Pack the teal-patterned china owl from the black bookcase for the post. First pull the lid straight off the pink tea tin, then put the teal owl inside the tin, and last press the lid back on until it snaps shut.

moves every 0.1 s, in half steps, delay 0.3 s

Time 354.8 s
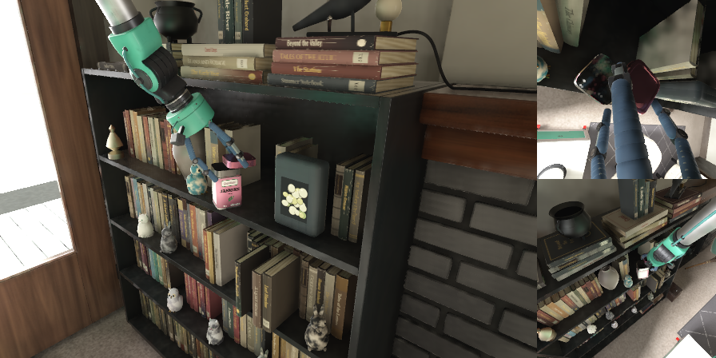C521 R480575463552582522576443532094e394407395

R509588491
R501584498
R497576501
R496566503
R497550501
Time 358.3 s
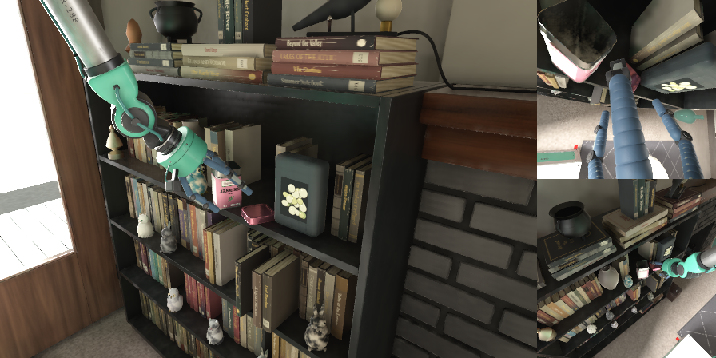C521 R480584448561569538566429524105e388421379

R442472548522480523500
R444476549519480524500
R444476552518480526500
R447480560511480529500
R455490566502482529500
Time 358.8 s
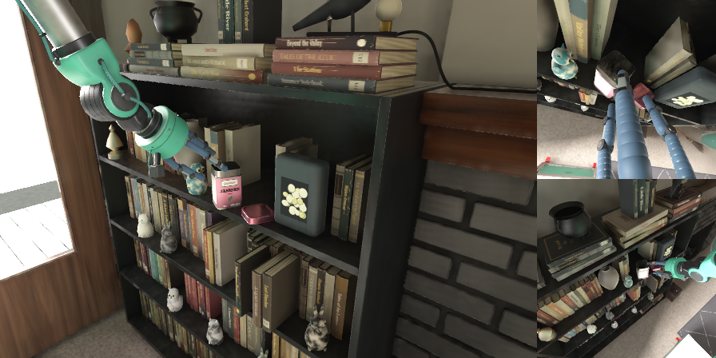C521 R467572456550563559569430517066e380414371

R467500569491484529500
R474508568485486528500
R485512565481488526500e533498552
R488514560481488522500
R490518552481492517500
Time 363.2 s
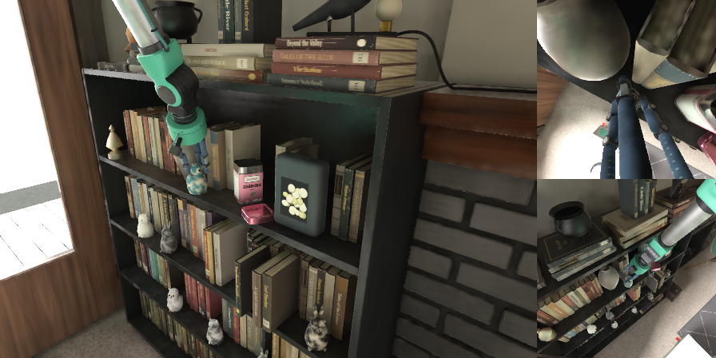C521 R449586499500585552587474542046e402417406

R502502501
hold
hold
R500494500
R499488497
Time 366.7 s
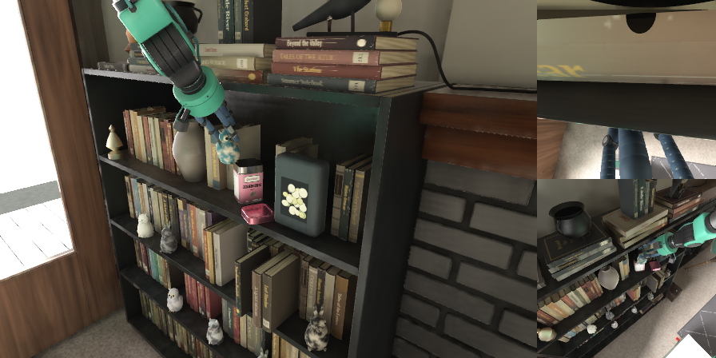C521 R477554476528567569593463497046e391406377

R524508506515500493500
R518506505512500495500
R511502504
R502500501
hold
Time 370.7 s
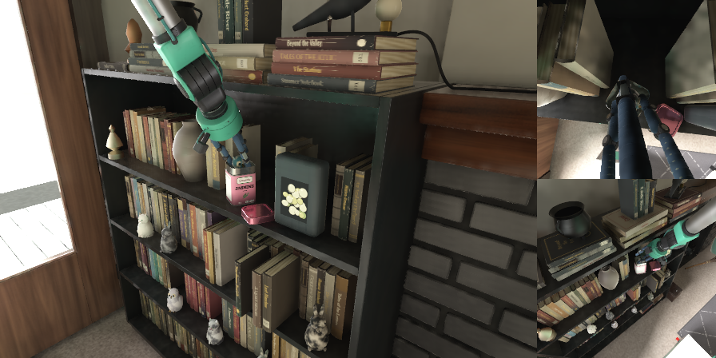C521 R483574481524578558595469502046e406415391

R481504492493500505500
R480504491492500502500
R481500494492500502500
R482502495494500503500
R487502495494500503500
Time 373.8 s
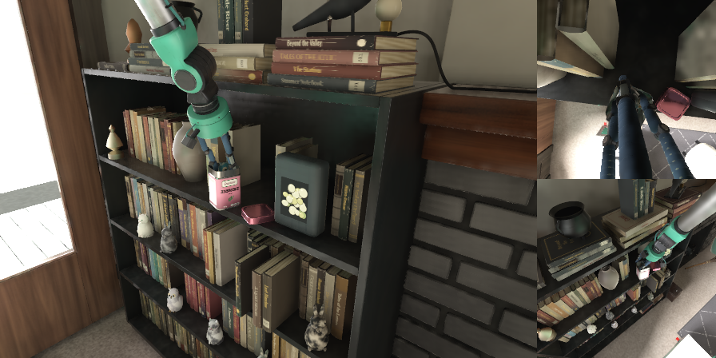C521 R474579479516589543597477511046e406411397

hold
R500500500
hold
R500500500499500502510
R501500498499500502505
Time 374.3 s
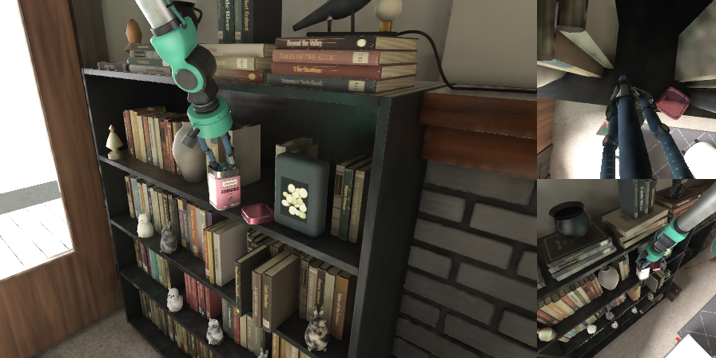C521 R474579479516589543597477511046e406411397

hold
hold
hold
hold
hold
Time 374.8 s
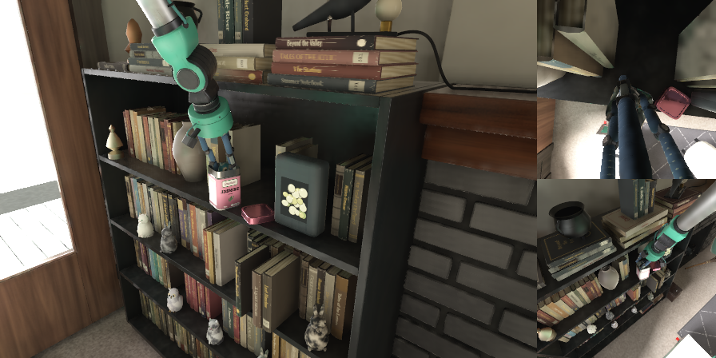C521 R474579479516589542597478511048e406411397

hold
hold
hold
hold
hold
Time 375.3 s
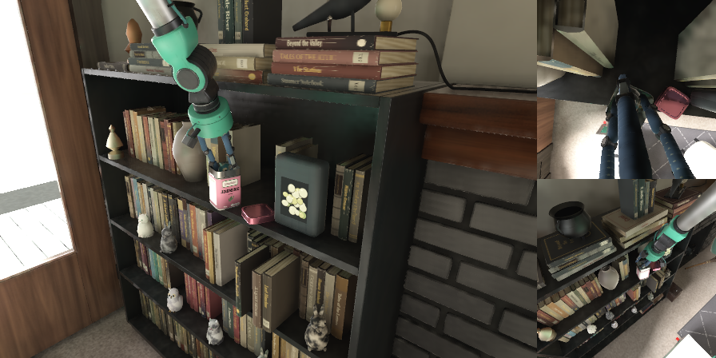C521 R474579479516589542597477511050e406411397

hold
hold
hold
hold
hold
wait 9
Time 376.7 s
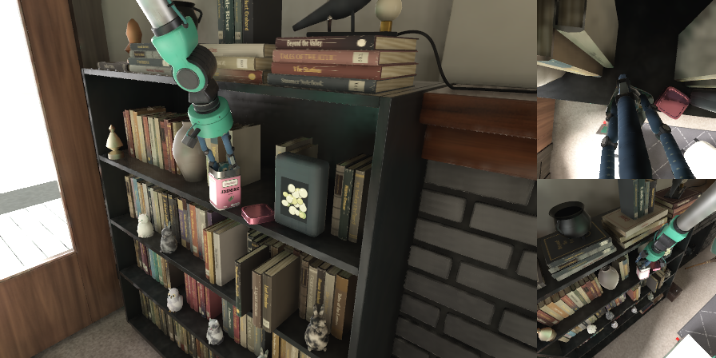C521 R474579479516589542597477511050e406411397

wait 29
R500498500
hold
R498494499503500499500
R496488498505500498500
R497484496508500498500
R500484496508500498500
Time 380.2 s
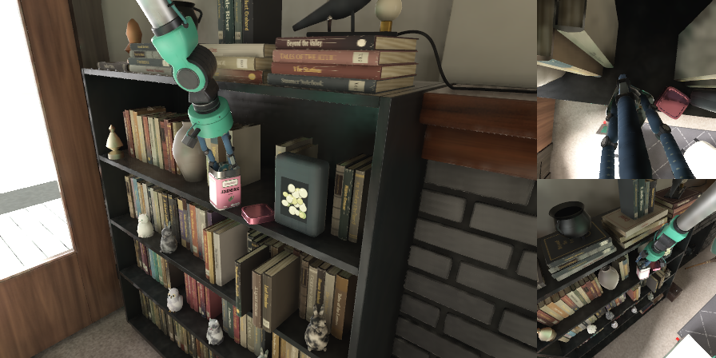C521 R474579479516589542597477511050e406411397

R500484496510500499500
R498480495511500497500
R498474492512500495500
R497472494514500496500
R497470494516500495500
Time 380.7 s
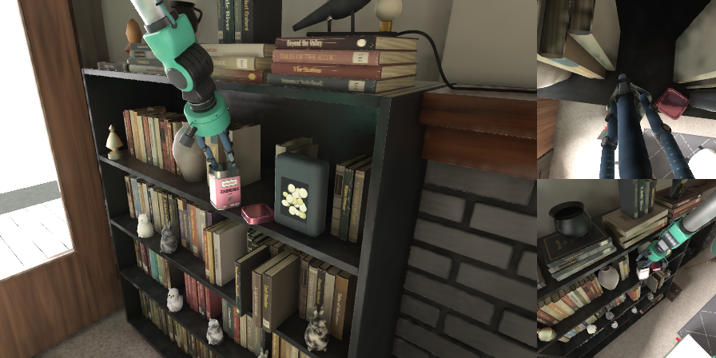C521 R474575478518585549596474509051e404409393

R499468490517500493500
R497470489517500493500
R496474491515500494500
R499484497
R500494500503500499500
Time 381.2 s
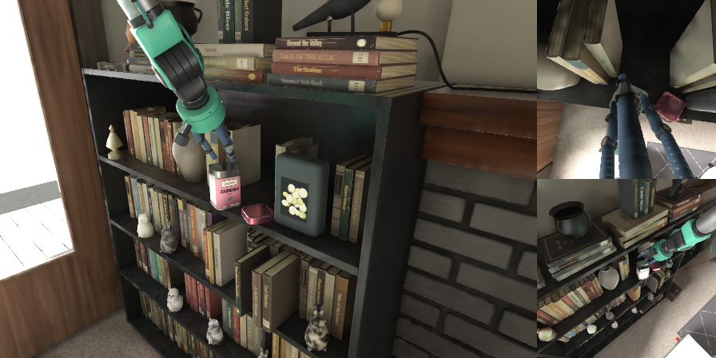C521 R473568476522578559595469506051e398408385

R500500500
hold
hold
hold
R503496490501500489525
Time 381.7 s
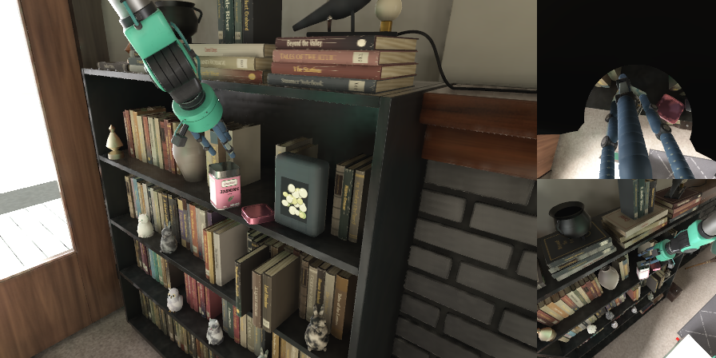C521 R473565475524573564594466503051e396407382

R505492478504502477500
R506490469503502470500
R509494466501504469540
R515496460496506466540
R516500454489508466540e455518473
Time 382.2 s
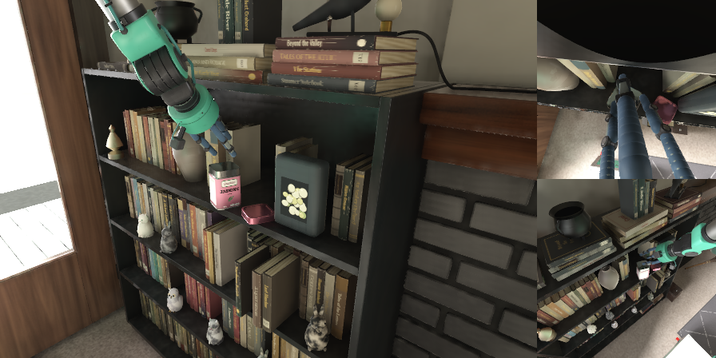C521 R473564472532569565590456502051e393408379

R516504454481510472516
R518510459478512479500
R515512460476512482500
R516522459475510484500
R519536460470508488500
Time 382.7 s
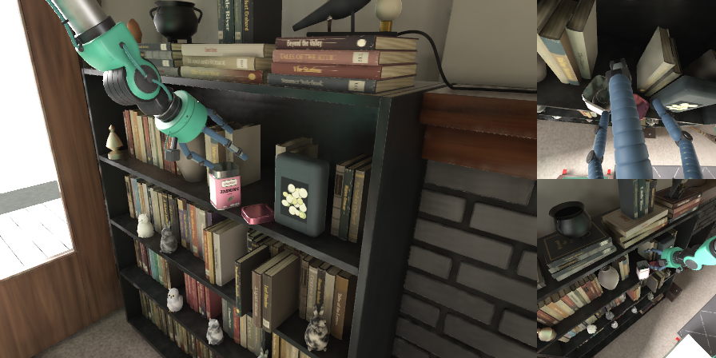C521 R477564462552562559575434502106e381414372

R520558463467506498500
R520576472467502507500
R517578482470500509500
R512566486475500509500
R508552489481500510500
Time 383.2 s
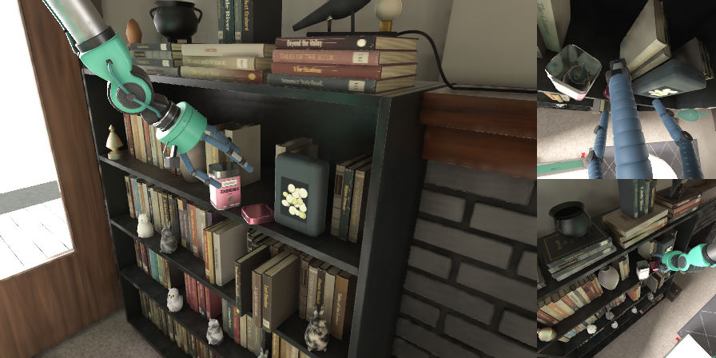C521 R483574451562569536569429517106e382416376

R507540492486500508500
R503520495e526502523
hold
R500500500
hold
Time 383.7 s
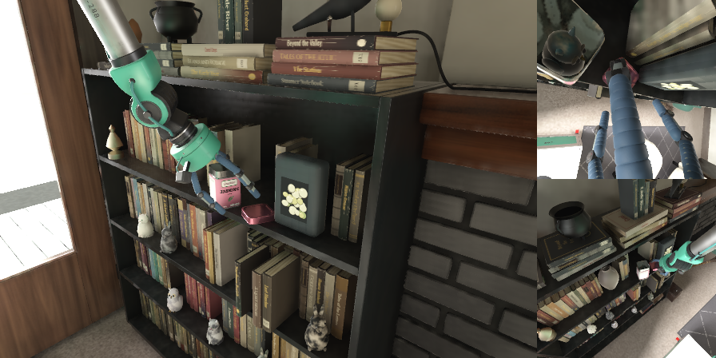C521 R486589448556579523574439530106e397418389

R503504504
R510520508499498502500
R517540514497498505500
R523550517497500505500
R521550516498500504500
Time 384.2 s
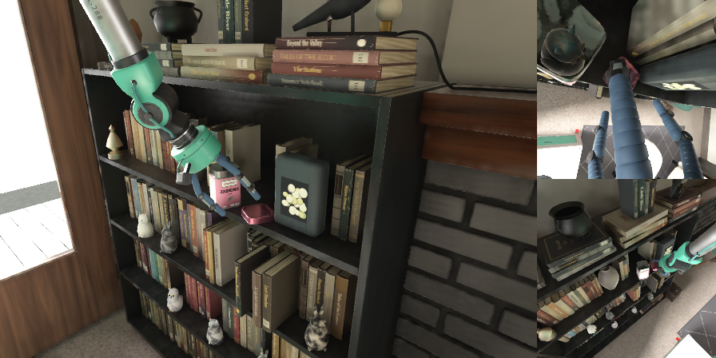C521 R486590448556579523574439530106e399419391

R514542512499498502500
R508538507499498502500
R505534503
R502528501
R500516500
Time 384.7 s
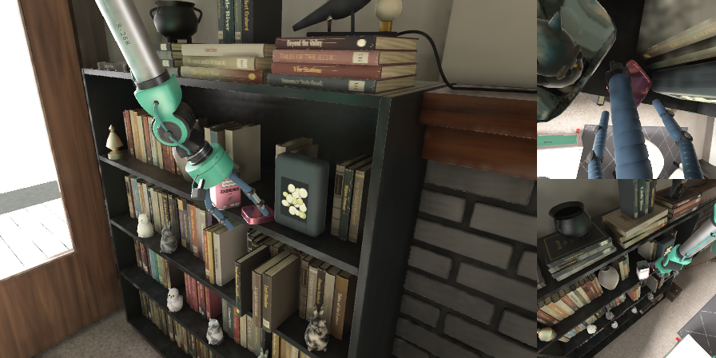C521 R491603452553582522576443532106e408427398

hold
hold
R500500500500500500460
R500500500500500500460
R500500500500500500460
R500498500500500500460
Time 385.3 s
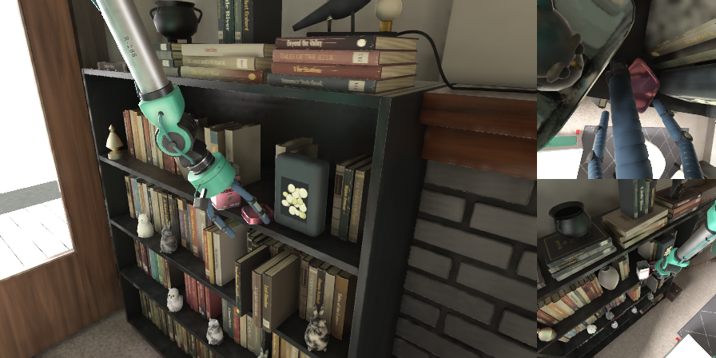C521 R492608452553582522576443533106e411432400

R498500499500500500468
hold
R500500500
hold
hold
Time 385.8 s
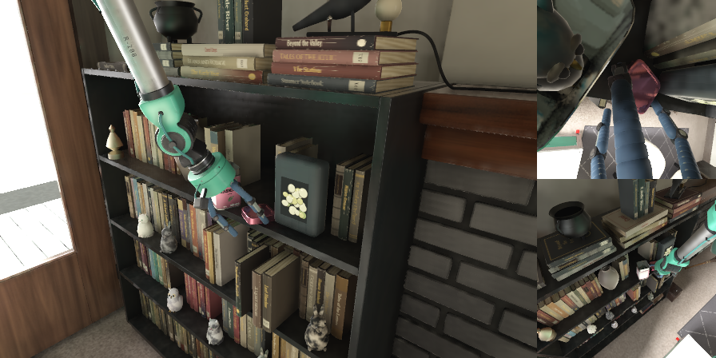C521 R492608452553582522575443533094e411432400

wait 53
R497470496
R496438495
R494410494
R495402493
R493398492
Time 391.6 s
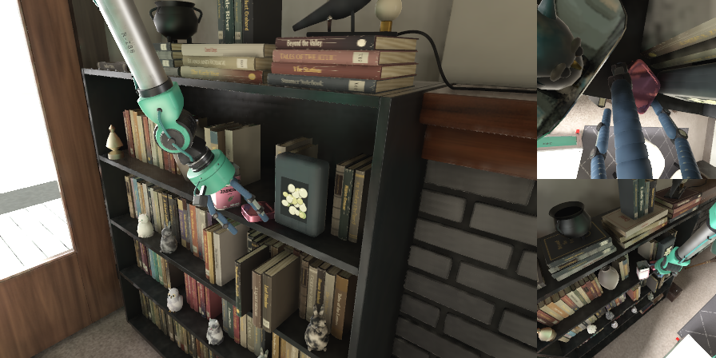C521 R491604452553582522575443532094e410430399

R489398496
R470422518499496502500
R448452540499492502500
R434482557500488500500
R432496565500488500500
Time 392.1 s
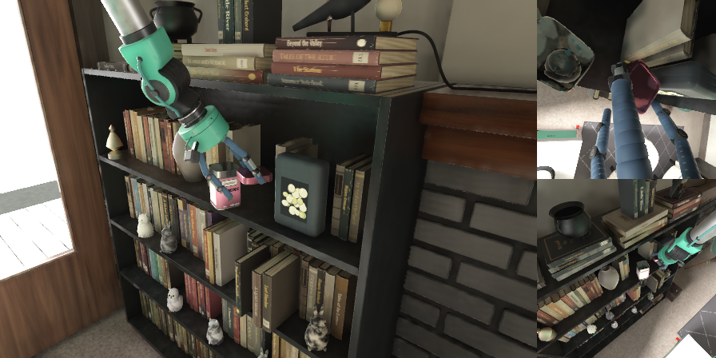C521 R488577451553582522575443533094e400410390

R441502561502490501500
R455502557
R465500547
R475500537
R488498521500498500500
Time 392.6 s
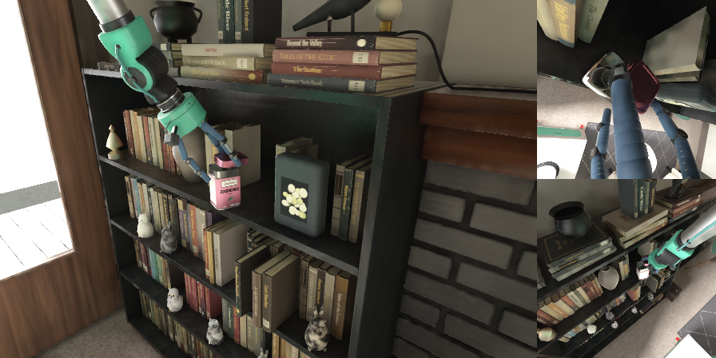C521 R472574466550582526572443539094e391405394

R497498505
hold
hold
hold
hold
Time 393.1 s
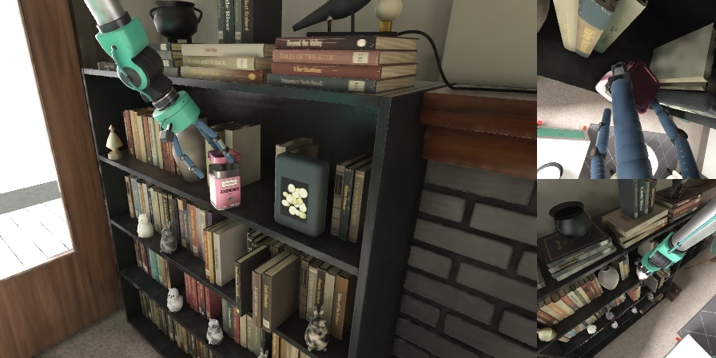C521 R468574473550582527572443540094e389406398

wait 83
R500514500
R501528498
R501532498e509522509
R498524499
R498522499
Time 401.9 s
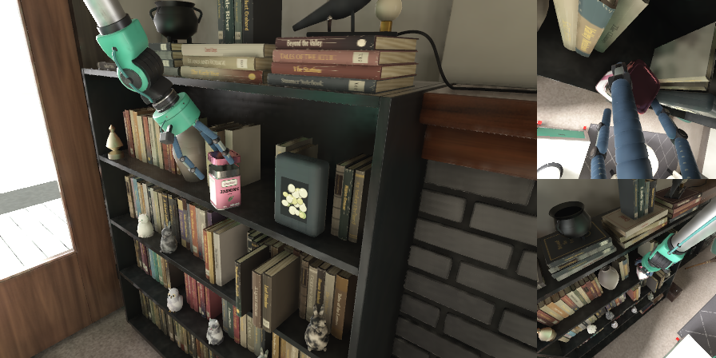C521 R468575472550582527572443540094e389406399

R500520500
R500518500
R500512500
R498514499
R498518499
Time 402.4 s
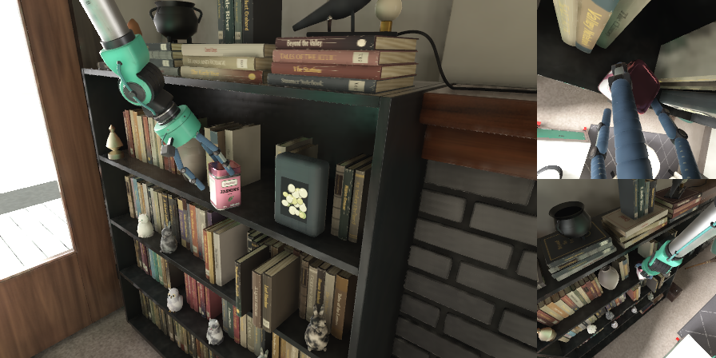C521 R468583472550582527572443540094e391411402

hold
hold
hold
hold
hold
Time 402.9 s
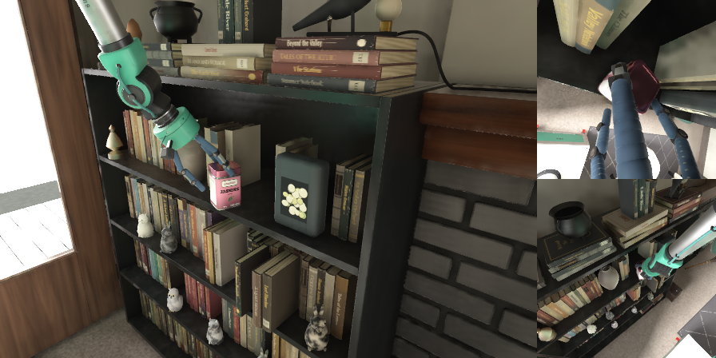C521 R468584472552581528571441539094e391413402

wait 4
R500510500
R500504500
R500498500
R500492500
R500492500
hold
R500494500
hold
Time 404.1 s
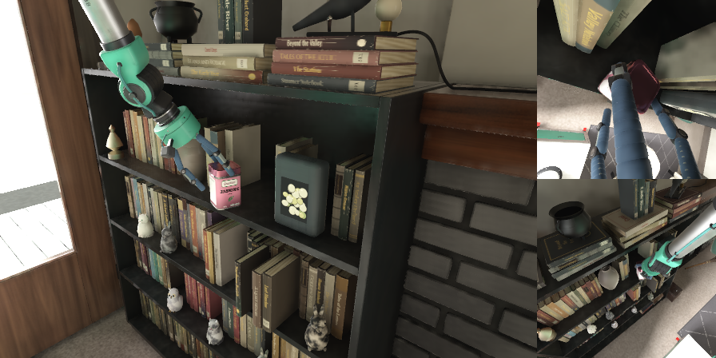C521 R468583472550582527572443540094e392412402

hold
hold
hold
hold
hold
hold
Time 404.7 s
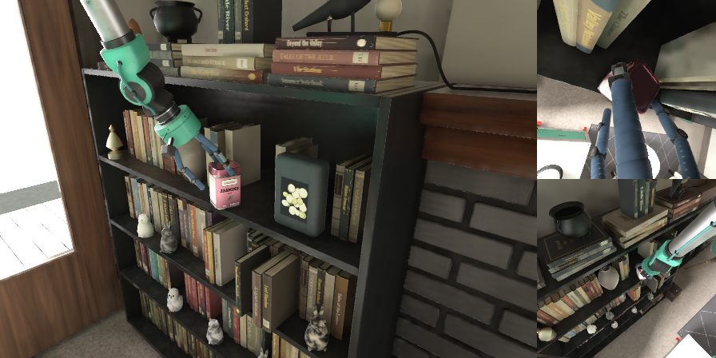C521 R468583472550583527572444540094e392411402

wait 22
R502494501500504500500
R502492501500508500500
R501492503501508498500
R501492503501506498500
R502498501500506500500
R502506501500506500500
R502508501501508498500
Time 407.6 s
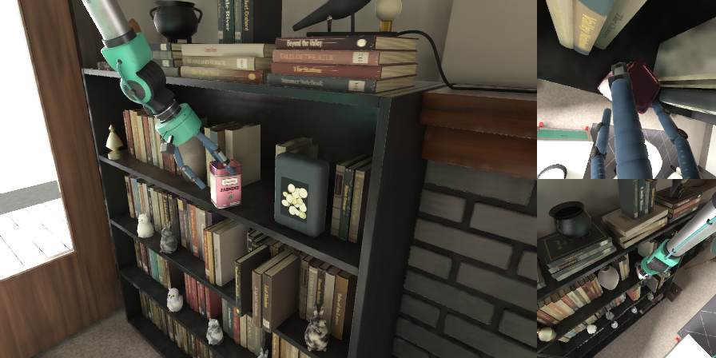C521 R468582473551583525574444537094e391411403

R502506501501506498500
hold
R500502500500502500500
hold
hold
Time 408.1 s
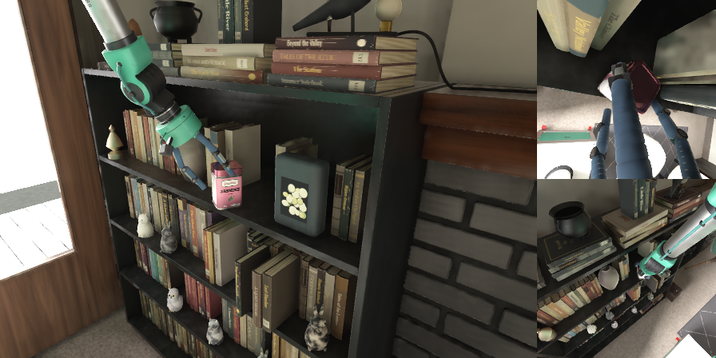C521 R469583473552582522576443532094e392412405

hold
hold
R501502498499500502515
hold
hold
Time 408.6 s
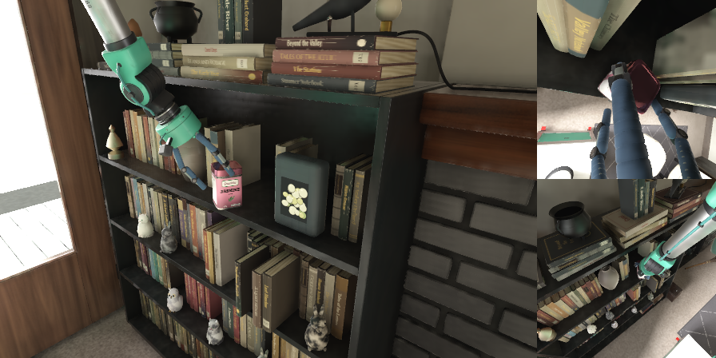C521 R469583473553582521576443531094e392412406

hold
R498498499500500500500
R480488491503500495500
R458474481506500489516
R453470474512500486500
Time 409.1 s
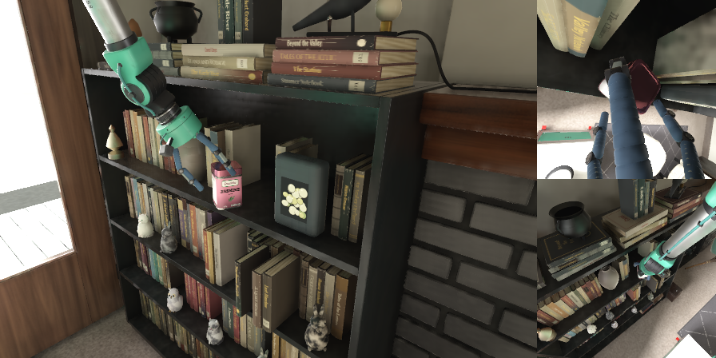C521 R469584473552582521576443532109e392412406

R465480472521500486500
R477492471528500490500
R483494473533500490500
R488498473534500491500
R489500474535498494500
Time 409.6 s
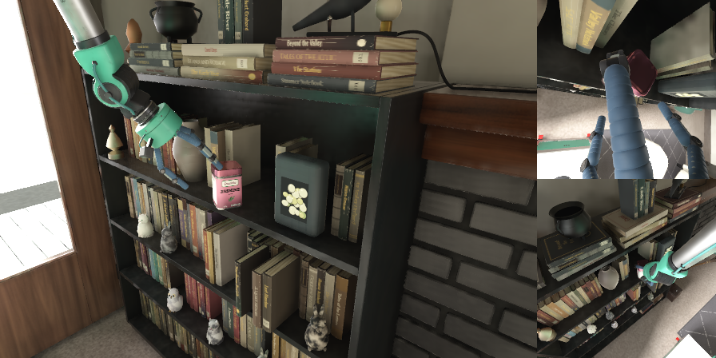C521 R461579469559576527571435527125e384410399

R492500477537498495500
R499500481537496500500
R506502489535494503500
R513502493534492505500
R515502497535490508500
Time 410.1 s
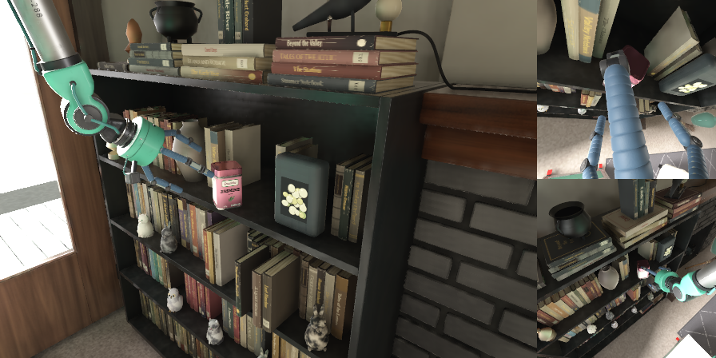C521 R457578461564558550566425503125e383415390

R518502501534490509500
R519502499534490509500
R518504501534490509500
R517504498532490508500
R517500498533490507500
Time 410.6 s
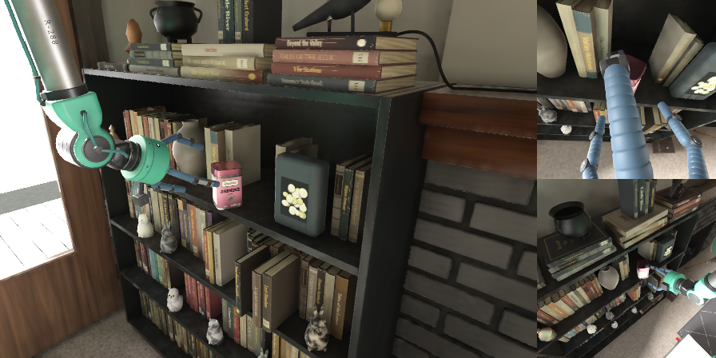C521 R460579459557542571571431484125e396423387

R514500499530490507500
R514502499527492505500
R511502497520494504500
R508502498516496504500
R507498499511496501500
